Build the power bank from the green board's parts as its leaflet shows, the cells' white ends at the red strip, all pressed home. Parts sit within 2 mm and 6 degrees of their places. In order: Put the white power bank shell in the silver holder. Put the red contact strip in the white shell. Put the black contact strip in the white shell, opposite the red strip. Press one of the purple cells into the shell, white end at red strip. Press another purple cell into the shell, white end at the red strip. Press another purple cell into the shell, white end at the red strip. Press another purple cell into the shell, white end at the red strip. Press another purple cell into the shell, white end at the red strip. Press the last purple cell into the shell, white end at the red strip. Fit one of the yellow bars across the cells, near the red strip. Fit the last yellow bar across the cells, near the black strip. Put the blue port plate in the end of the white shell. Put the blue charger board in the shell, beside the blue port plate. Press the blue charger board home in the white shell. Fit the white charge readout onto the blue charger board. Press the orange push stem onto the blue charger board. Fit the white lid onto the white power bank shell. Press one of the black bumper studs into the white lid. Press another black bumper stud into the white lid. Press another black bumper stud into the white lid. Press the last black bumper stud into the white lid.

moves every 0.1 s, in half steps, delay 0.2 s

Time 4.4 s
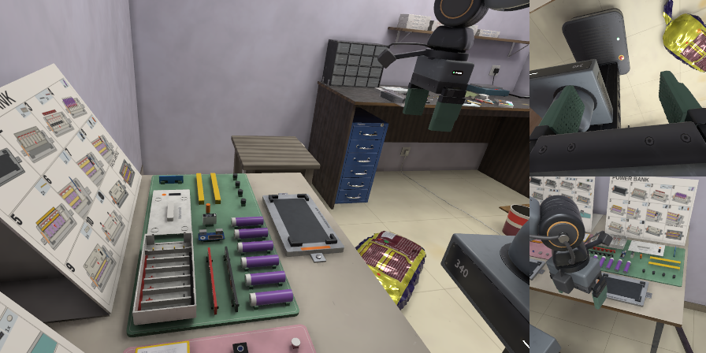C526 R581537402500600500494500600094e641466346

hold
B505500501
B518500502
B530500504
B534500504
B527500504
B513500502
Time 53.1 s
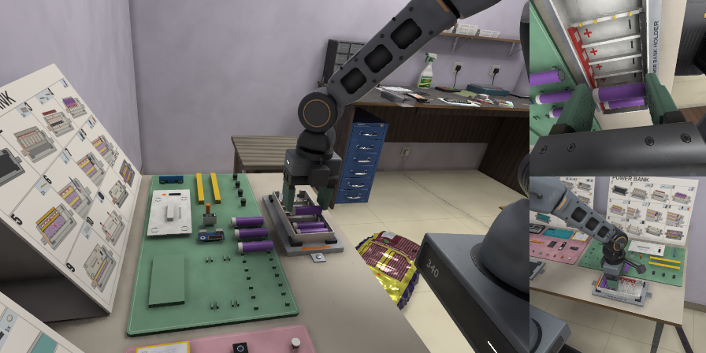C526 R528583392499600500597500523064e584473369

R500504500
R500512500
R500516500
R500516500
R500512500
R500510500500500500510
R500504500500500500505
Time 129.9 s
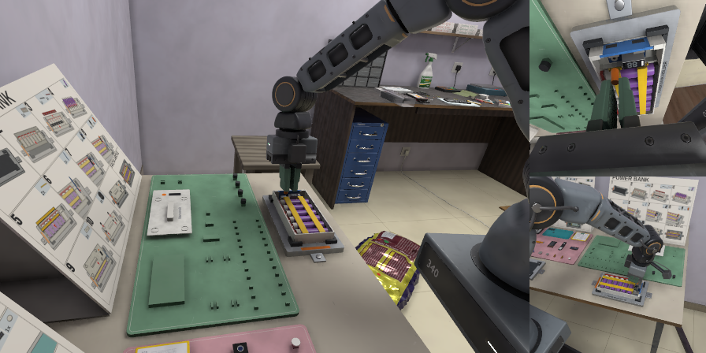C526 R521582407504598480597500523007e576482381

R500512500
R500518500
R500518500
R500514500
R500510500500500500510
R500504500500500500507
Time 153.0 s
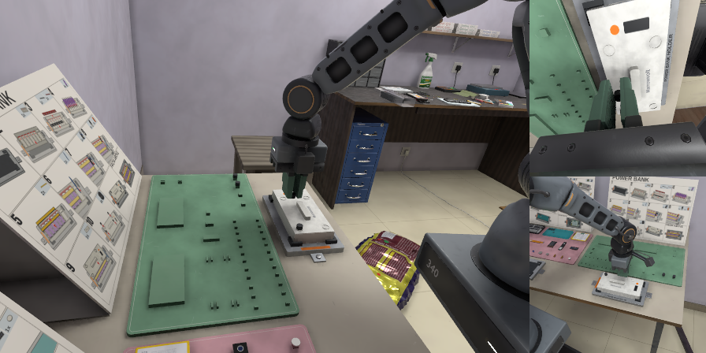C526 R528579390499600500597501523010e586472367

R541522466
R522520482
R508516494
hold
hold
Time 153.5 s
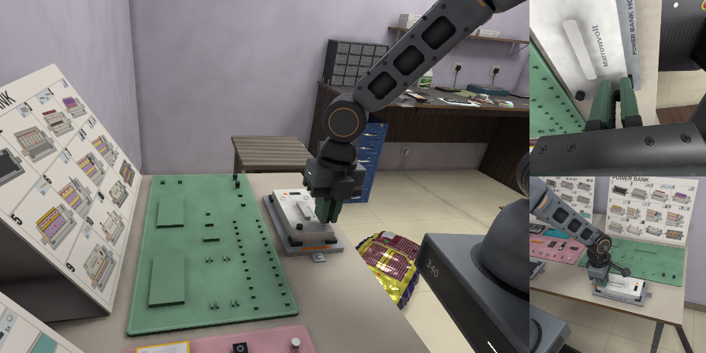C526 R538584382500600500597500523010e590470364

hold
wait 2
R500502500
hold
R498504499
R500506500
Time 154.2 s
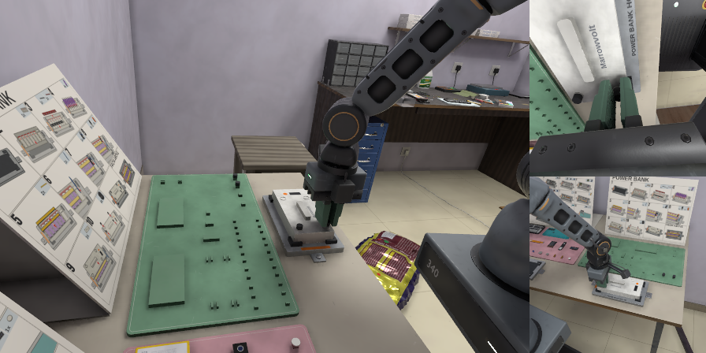C526 R538585382500600500597500523010e589470365

R500510500
R500510500
R500512500
R500514500
R500514500
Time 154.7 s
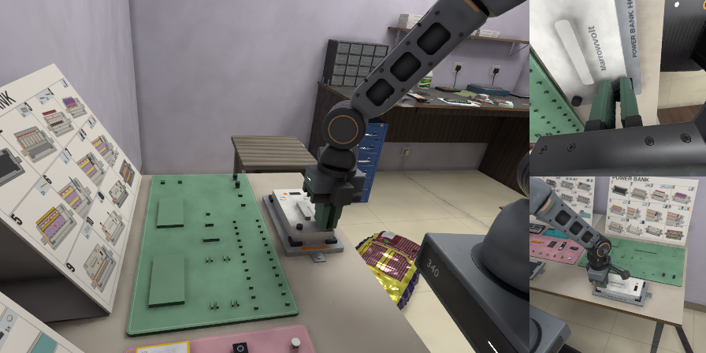C526 R538586382500600500597501523010e588471365

hold
hold
R500504500
R500498500501500498510
R500498500500500500509
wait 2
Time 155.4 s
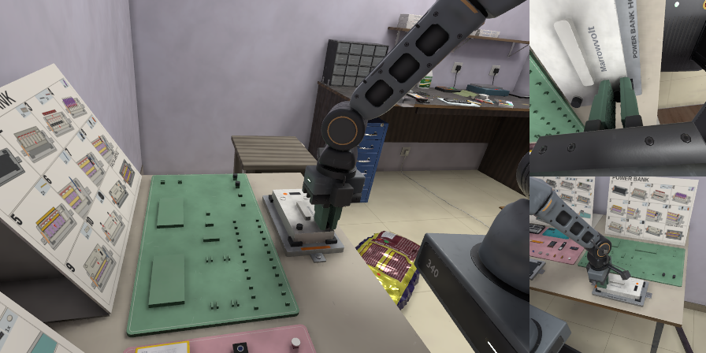C526 R537586382500600500597500523011e588471365

R500496500
R499486502
R494476508
R477474525
R457476543500500500503
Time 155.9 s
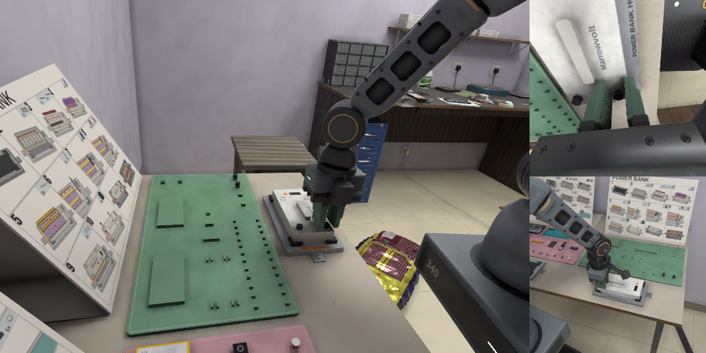C526 R537583383499600500597501523020e590470365

R443482557
R438488563
R436494566
R434498568
R434500568
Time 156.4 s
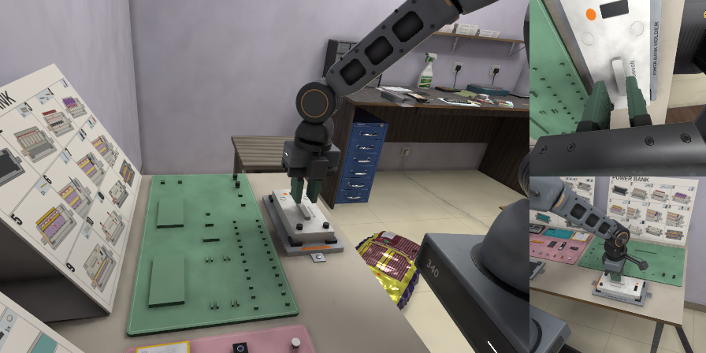C526 R524579397500600499597500523023e581475371

R434504568
R434508568
R434510568
R436514566
R440522562
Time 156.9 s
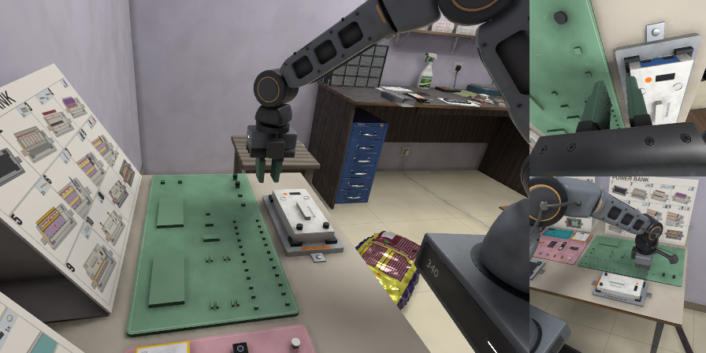C526 R505579416500600499597500523023e568488382

R450528549
R465532533
R483526517
R495516506
R500506500
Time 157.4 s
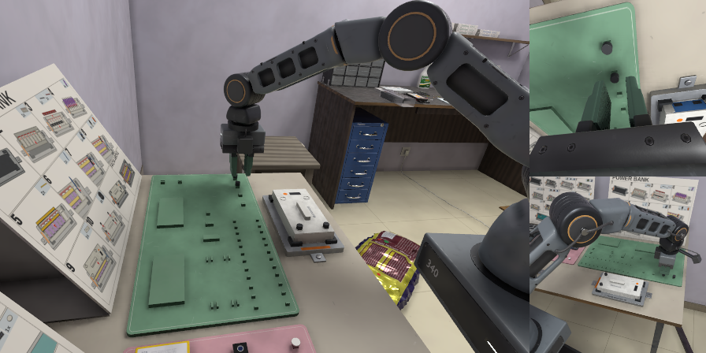C526 R492586429500600499597500523023e559504390

hold
R498500499
hold
hold
hold
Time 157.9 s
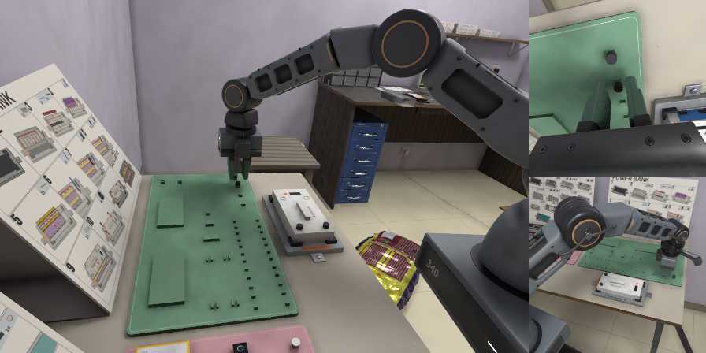C526 R492588429500600500597500523023e559504390

R500506500
R500512500
R501514498
R501516498
R500514500
R500508500
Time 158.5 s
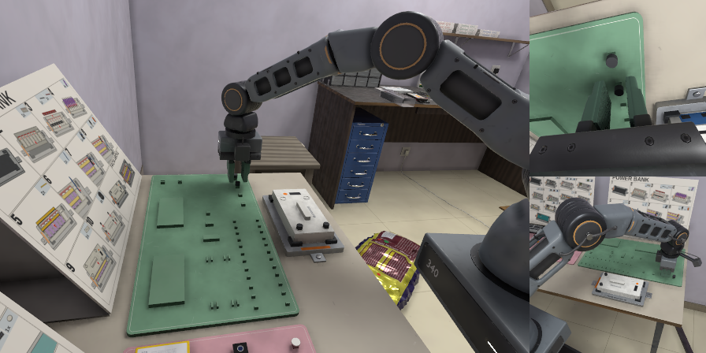C526 R492590429500600500597500523023e558505390

hold
R500500500
R500500500500500500478
hold
R500500500
hold
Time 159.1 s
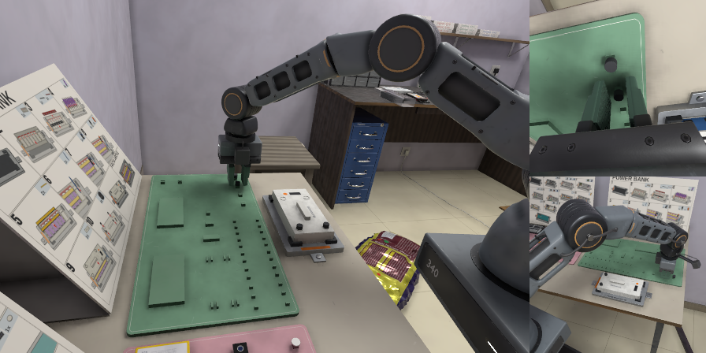C526 R492592429500600500597500523023e558506390

hold
hold
hold
hold
R500486500
R503472497
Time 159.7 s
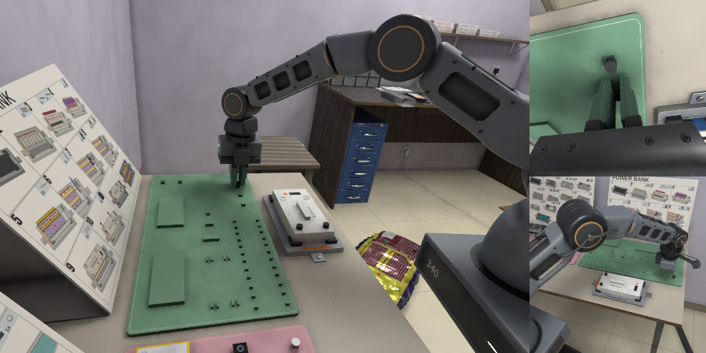C526 R492592429500600500597500523010e558506390

R516462487
R531458474
R543464463
R548478457
R552488455
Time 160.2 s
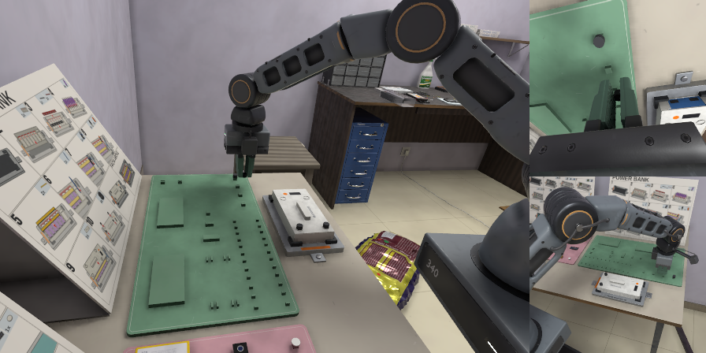C526 R498582424499600500597501523010e564495386

R553492453
R552496455
R552502455
R548510459
R538514466
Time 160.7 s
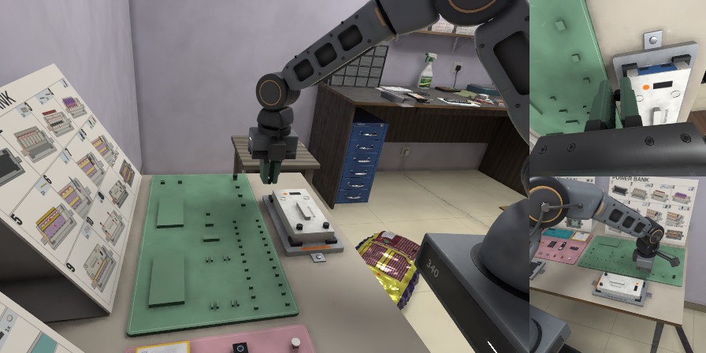C526 R514581410499600500597501523010e574482379

R522514479
R508512494
R502508501
hold
R500500500
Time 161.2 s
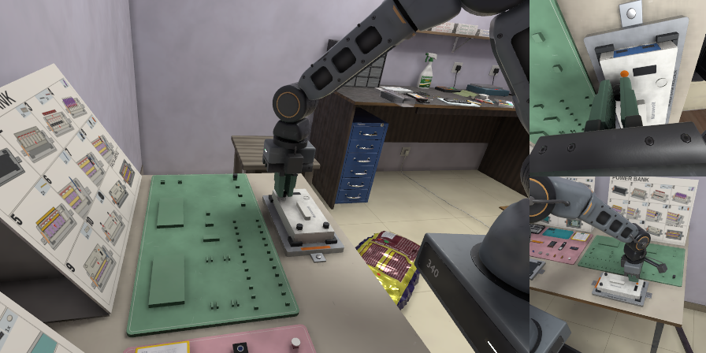C526 R518584407500600500597500523010e576480377

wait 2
R500502500
R498504499
R498504499
R500504500
R500508500
R500510500
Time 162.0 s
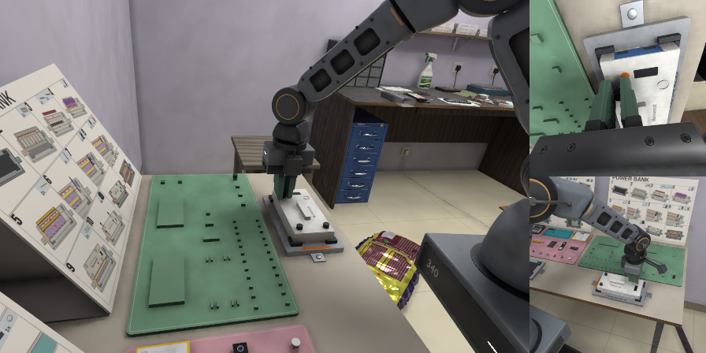C526 R518585406500600500597501523010e575480377

R500512500
R500516500
hold
hold
hold
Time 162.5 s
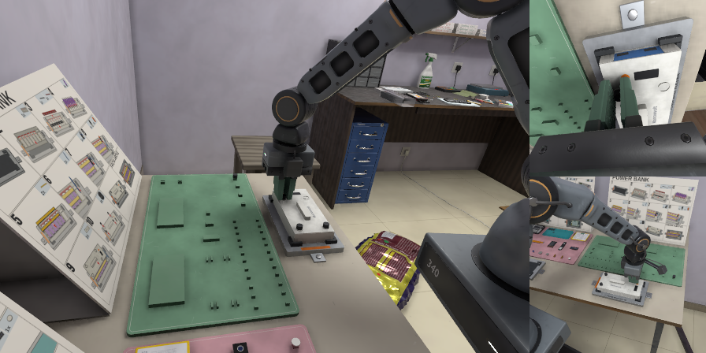C526 R518586406499600500597501523010e575481377

hold
R500504500
R500498500501500498510
R500498500501500498509
hold
hold
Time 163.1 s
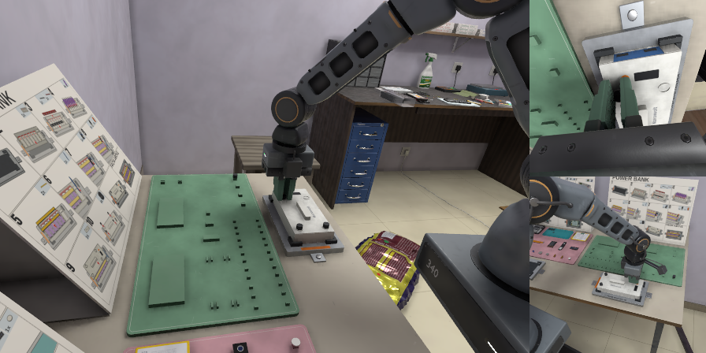C526 R518586406500600500597500523011e575481377

hold
hold
R500498500
R497488503
R494476508
R479474526499500502503
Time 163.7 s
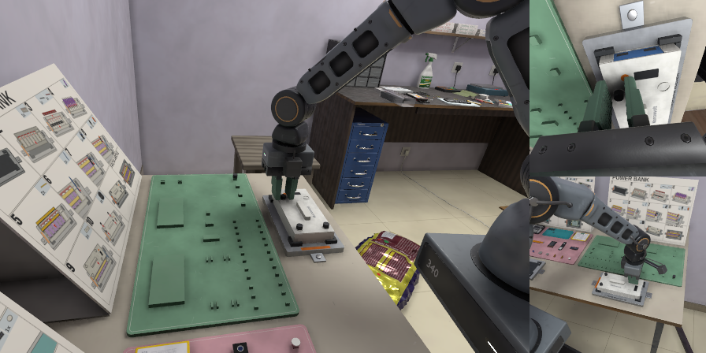C526 R518585407500600500597500523020e575480377

R459480547
R446490560
R441496566
R442500569
R442504569
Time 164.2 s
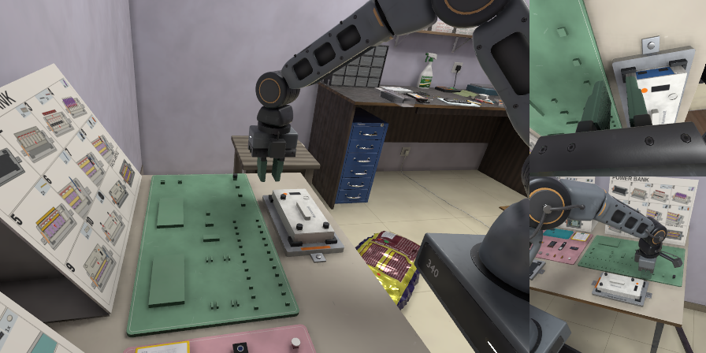C526 R507580419500600499597500523023e570487383

R443512567
R444518565
R454526553
R468530536
R482524519
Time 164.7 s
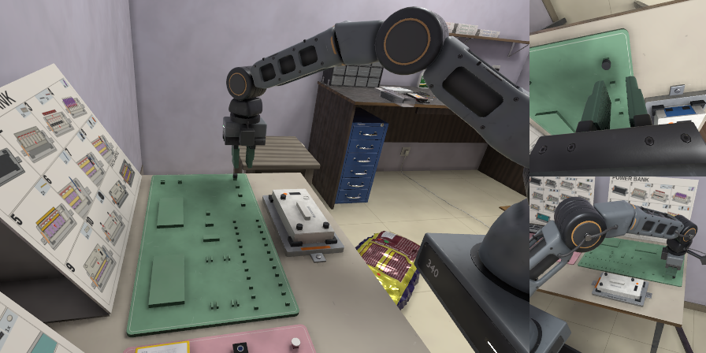C526 R492584437500600499597500523023e559507393

R495516506
R500508500
hold
hold
hold
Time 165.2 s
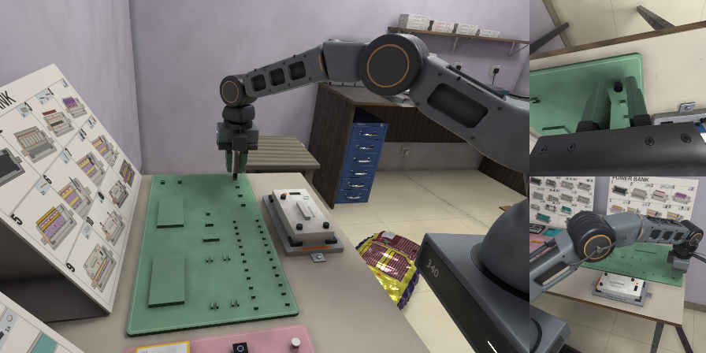C526 R490588440500600500597500523023e557512395

hold
R500504500
R500510500
R500516500
R500516500
R500512500
R500508500
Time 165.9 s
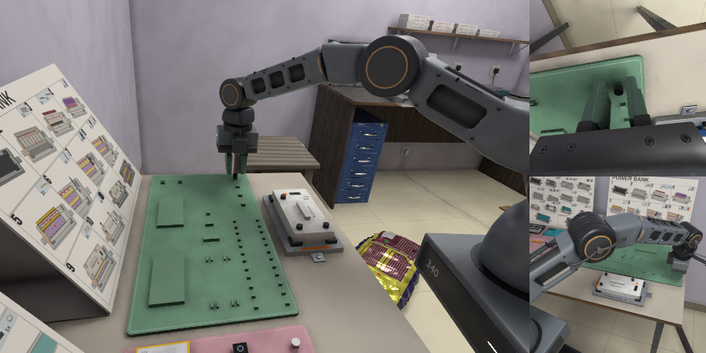C526 R490590440500600500597500523023e557514395

hold
hold
R500500500500500500478
hold
hold
hold
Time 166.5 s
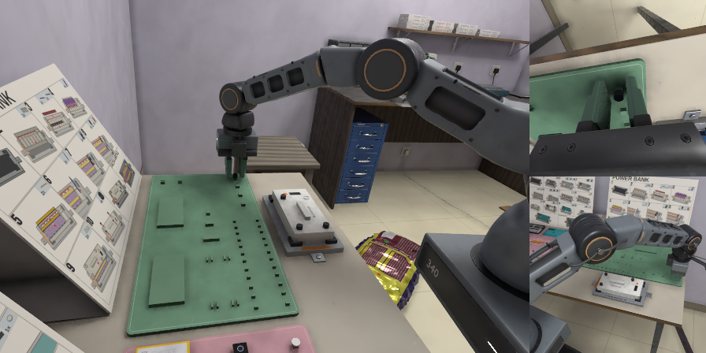C526 R490592440500600500597500523023e556514396

hold
hold
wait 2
R500486500
R504472498
R519460487
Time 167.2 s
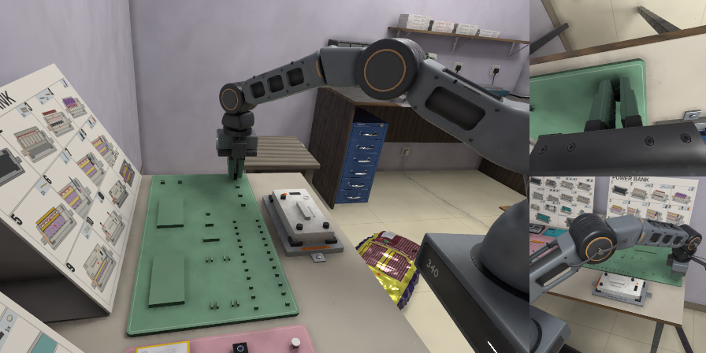C526 R490591440500600500597500523010e557514395

R537456473
R554460462
R566472453
R571482447
R573488446
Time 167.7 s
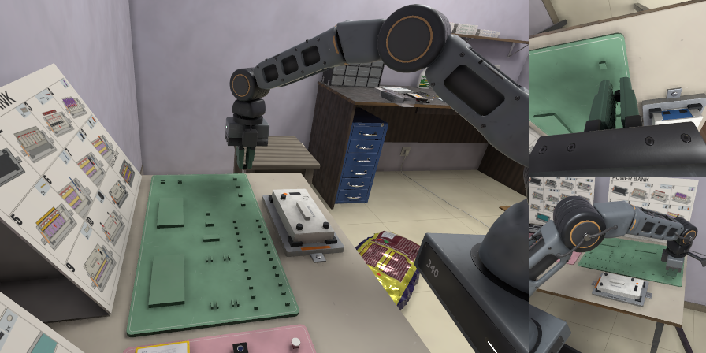C526 R501581432499600500597501523010e565495389

R574492447
R574498447
R574504447
R572508450
R560516458
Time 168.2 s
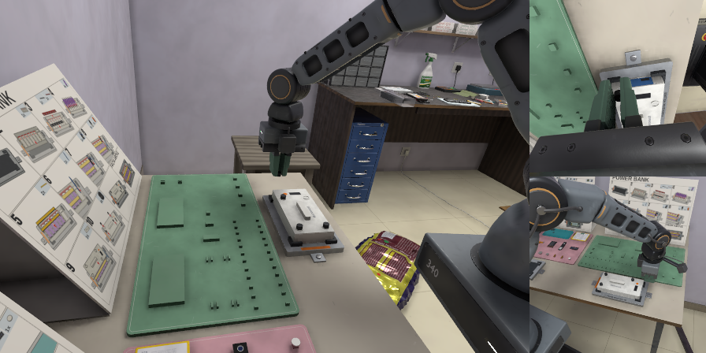C526 R522580417499600500597501523010e579479380

R542520470
R521520484
R508514494
R501508498
hold
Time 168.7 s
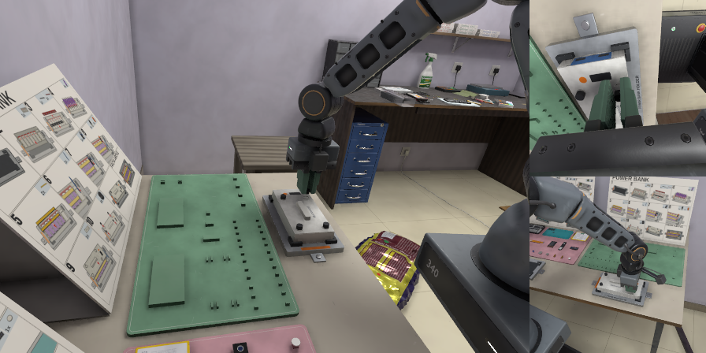C526 R531584410499600500597501523010e583476377

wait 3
R499502502
R499504502
R500504500
R500506500
R500508500
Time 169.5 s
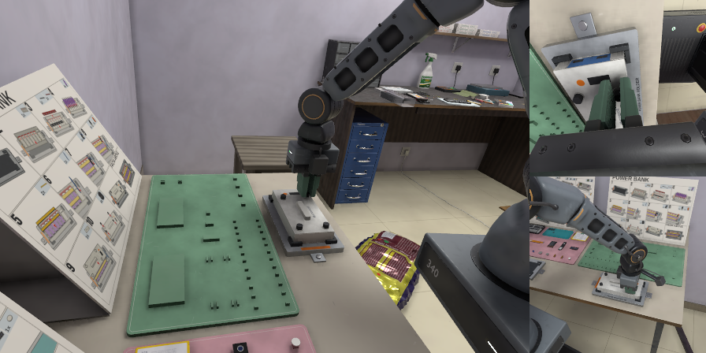C526 R531585410500600500597500523010e582476377

R500510500
R500512500
R500516500
hold
hold
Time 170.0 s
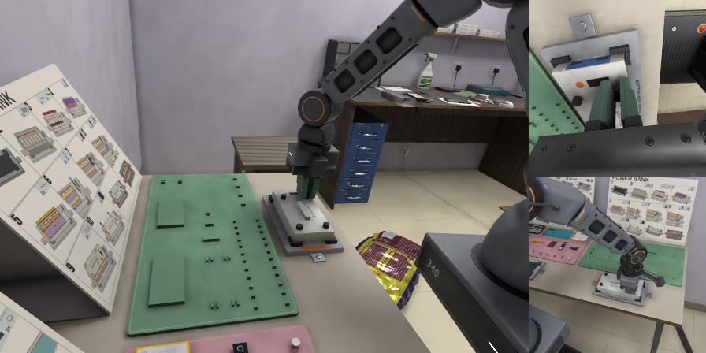C526 R531586410499600500597501523010e582477378

hold
hold
R500504500
R500500500501500498510
R500498500501500498509
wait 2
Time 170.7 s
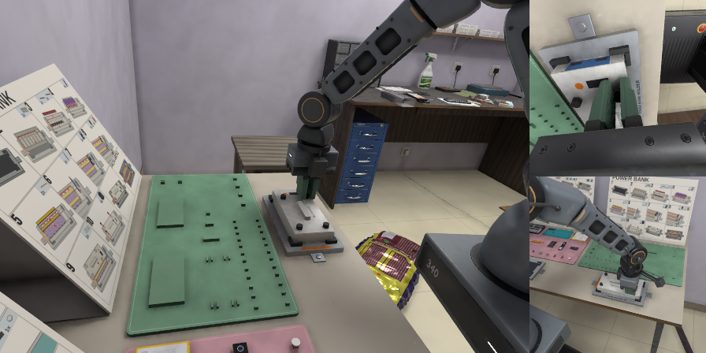C526 R531586410500600500597500523011e582477378

hold
hold
R500498500
R500486500
R500472500500500500540
R501450498500500500540
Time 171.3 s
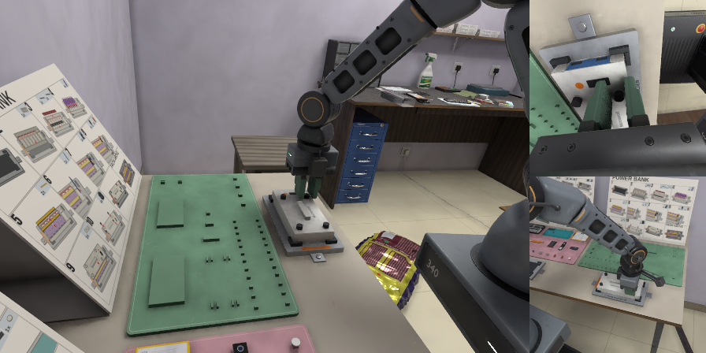C526 R531586410500600500597500523020e582476377

R501434493500500500540
R501424486500500500540
R502424478500500500540
R504428467500500500540
R505434455498500499540
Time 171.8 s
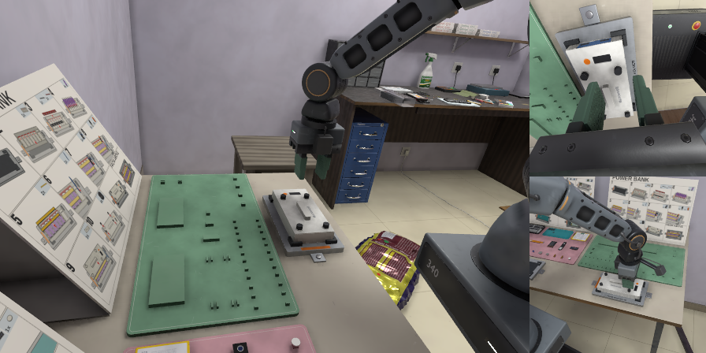C526 R532569407500600500597500523046e592470370

R507444444498500499534
R509454435
R510466428
R509478425
R509492432
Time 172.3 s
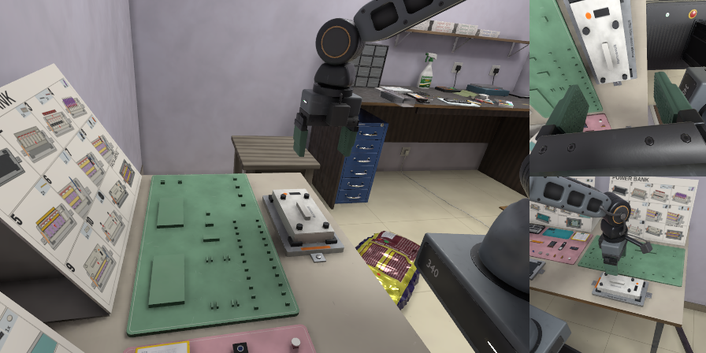C526 R534553393500600500597500523091e604466360

R509502445
R505508465
R501510483
hold
hold
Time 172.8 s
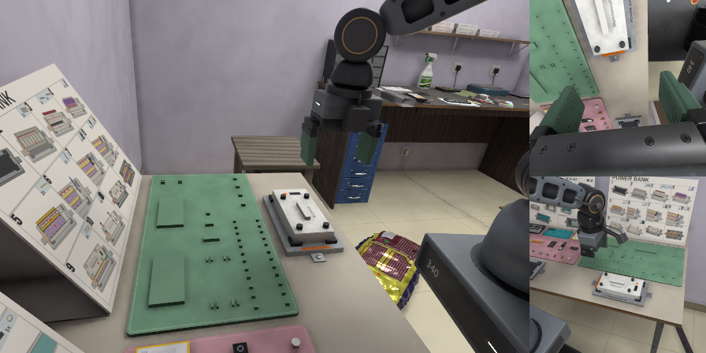C526 R536552378500600500597500523094e608465357

hold
hold
hold
hold
hold
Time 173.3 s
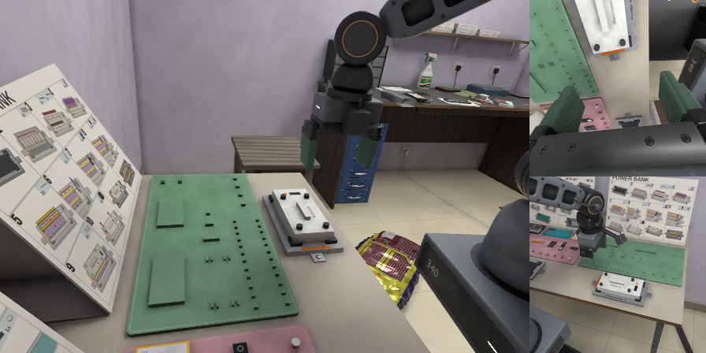C526 R536552378500600500597500523094e608465357

hold
hold
hold
hold
hold
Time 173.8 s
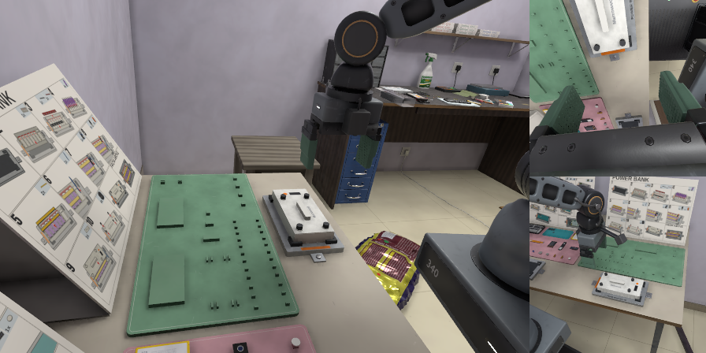C526 R536552378500600500597500523094e608465357

done
